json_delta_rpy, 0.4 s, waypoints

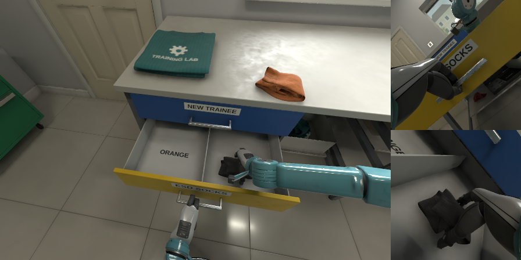R 526 -179 532, 0 0 -100, 100 -3 0, 96, tips 15 -13 123, 21 106 124, 4 106 125. L 391 1 541, 68 -17 -71, -69 17 -70, 0, tips 15 -40 123, 19 -51 124, 5 -47 122. Base. Head 0 52. Camera 243 0 1147, 62 0 -79, 0 -100 0

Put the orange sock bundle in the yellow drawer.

{"right": {"position": {"x": -1.6, "y": -0.7, "z": 26.6}, "thumb": {"thumb_x": 0.3, "thumb_y": 0.3, "thumb_z": 0.1}, "index": {"index_x": -0.1, "index_y": 0.8, "index_z": -0.3}, "middle": {"middle_x": 0.1, "middle_y": 0.1, "middle_z": -0.1}}, "left": {"position": {"x": -2.9, "y": 1.2, "z": 3.4}, "rotation": {"roll": 0.1, "pitch": 0.6, "yaw": -0.5}, "thumb": {"thumb_x": -1.0, "thumb_y": -18.1, "thumb_z": -7.9}, "index": {"index_x": 0.2, "index_y": 13.2, "index_z": -6.1}, "middle": {"middle_x": -0.1, "middle_y": 8.9, "middle_z": -6.7}}, "base": {"forward": -0.3, "left": 0.2, "turn_left": 0.0}}
